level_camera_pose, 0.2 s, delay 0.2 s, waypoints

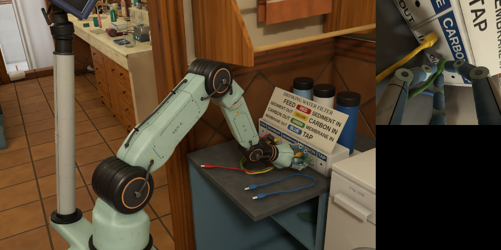R 376 720 1219, 82 44 37, 57 -53 -63, 13, tips 0 -11 148, 17 10 146, -10 7 148. Base. Camera 1487, -3 41 91, 100 7 0
R594680555582544537557447437013t500500500i500500500m500500500 B500500500

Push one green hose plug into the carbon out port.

R594680555582544537557447437000t500513495m515488491
